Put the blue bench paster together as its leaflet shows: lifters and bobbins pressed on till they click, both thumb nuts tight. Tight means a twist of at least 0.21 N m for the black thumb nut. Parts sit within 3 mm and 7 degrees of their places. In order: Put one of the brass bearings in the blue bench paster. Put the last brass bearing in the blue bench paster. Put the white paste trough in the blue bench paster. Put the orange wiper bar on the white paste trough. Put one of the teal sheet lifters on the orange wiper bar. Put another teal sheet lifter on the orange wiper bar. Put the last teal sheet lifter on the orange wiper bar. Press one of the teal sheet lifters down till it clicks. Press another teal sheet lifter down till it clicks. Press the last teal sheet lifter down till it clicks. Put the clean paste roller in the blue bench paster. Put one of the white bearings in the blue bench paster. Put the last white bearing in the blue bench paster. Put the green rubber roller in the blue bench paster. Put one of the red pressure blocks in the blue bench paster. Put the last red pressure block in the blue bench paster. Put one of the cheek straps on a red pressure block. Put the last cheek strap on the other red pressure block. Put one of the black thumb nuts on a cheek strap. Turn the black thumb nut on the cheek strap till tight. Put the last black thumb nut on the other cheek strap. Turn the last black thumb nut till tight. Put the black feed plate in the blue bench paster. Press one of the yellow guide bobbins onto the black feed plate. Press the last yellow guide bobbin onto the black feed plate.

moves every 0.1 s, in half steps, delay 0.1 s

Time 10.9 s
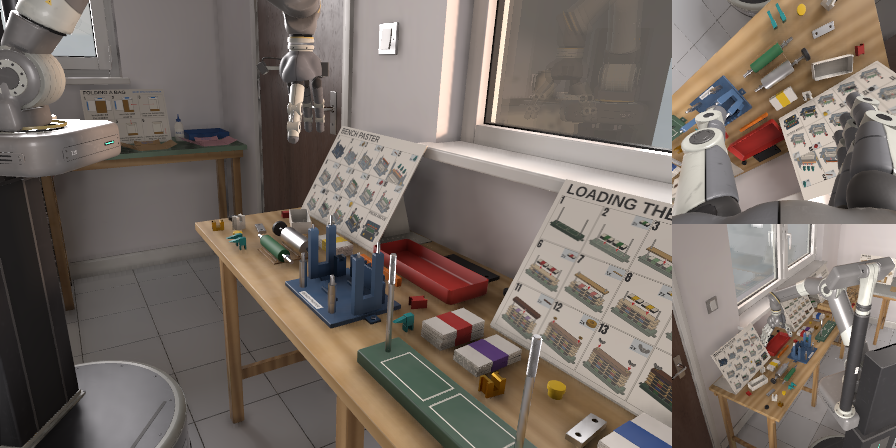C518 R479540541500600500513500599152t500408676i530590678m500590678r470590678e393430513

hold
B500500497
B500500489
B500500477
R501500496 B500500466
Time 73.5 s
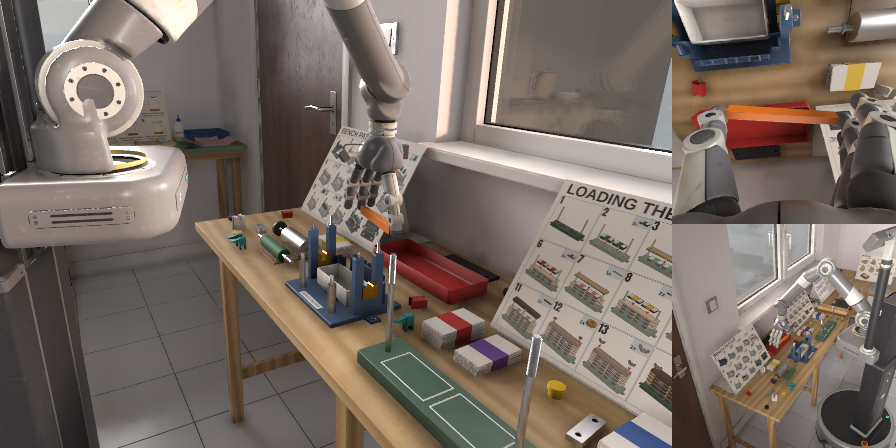C518 R522581509499600503469496595150t500411677i530595676m500585679r470594676e473443456

R473492539500534500500
R473496539500534500500
R473496537500534500500
R471498539500534500500
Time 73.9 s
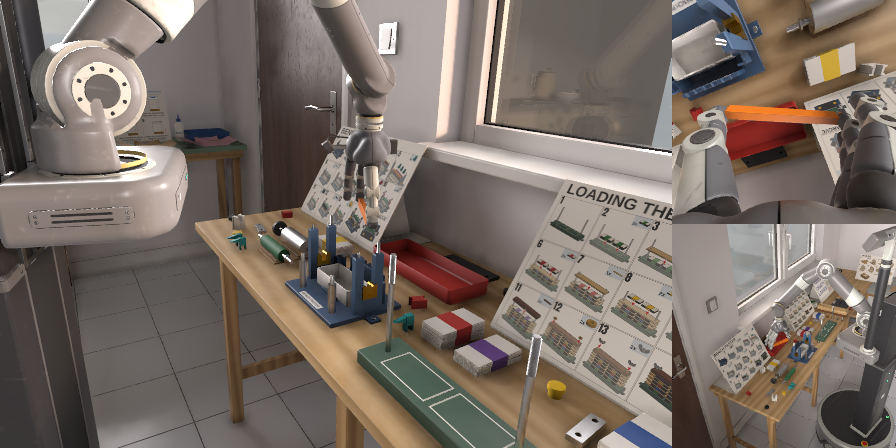C518 R516579517500600503492497600150t500411677i530595676m500585679r470594676e469442461

R473500539500534498500e468504534
R473500537500534498500e468504534
R471498539500534500500
R471500537500536500500
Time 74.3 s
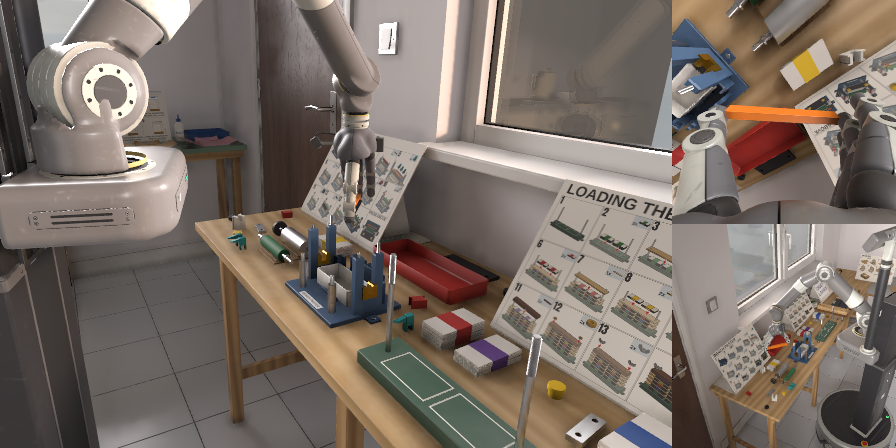C518 R510579526501600503520496598150t500411677i530595676m500585679r470594676e462443468

R473500537500534500500
R473498539500534500500
R471500539500534498500
R471500539500534498500
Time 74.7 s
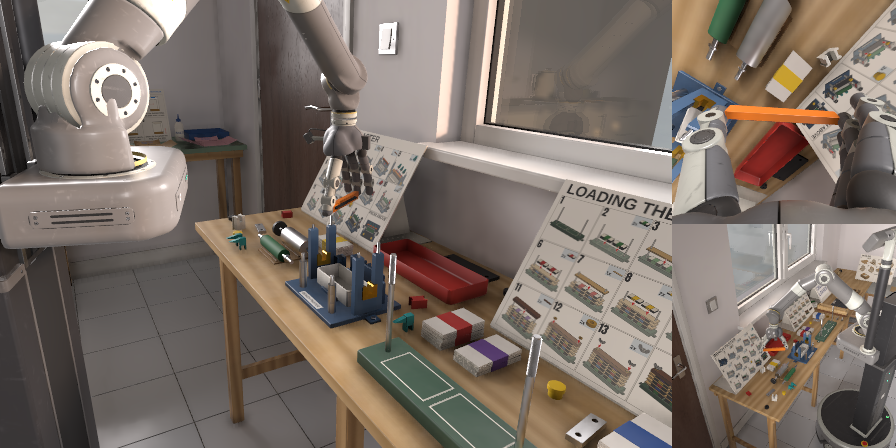C518 R504579534502600503546497589150t500411677i530595676m500585679r470594676e457444474

R471498539500534500500
R473500537500534500500
R473500537500534498500
R471500539502534498500
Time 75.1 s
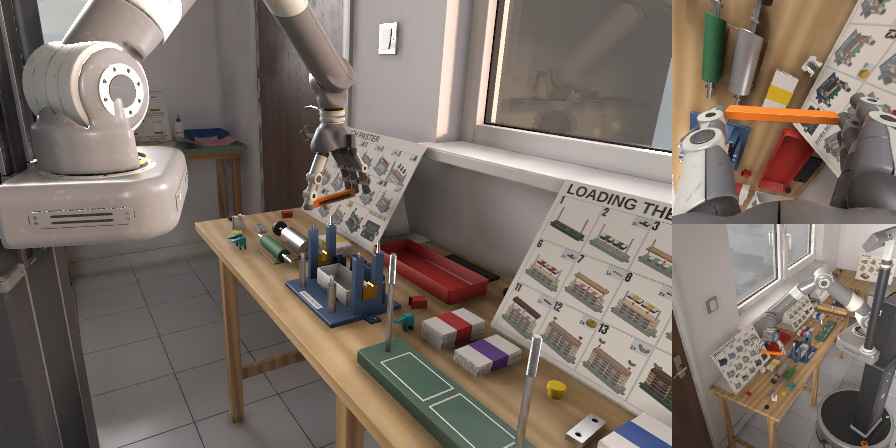C518 R497579544504600502571496571150t500411677i530595676m500585679r470594676e448447482

R471500539502536500500
R473500539500536500500
R473500539500534500500
R471498539500534500500
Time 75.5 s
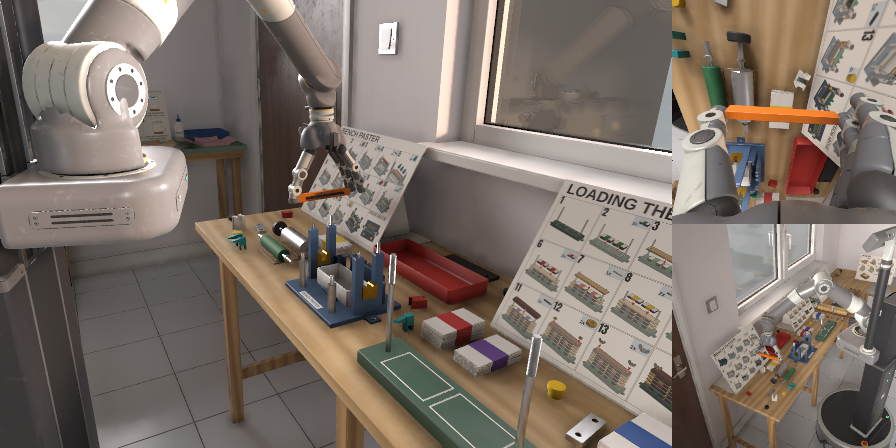C518 R491579552504600501586496551150t500411677i530595676m500585679r470594676e444450486

R473498539500534500500
R473500537500534498500
R473500537500534498500
R473500537500534500500
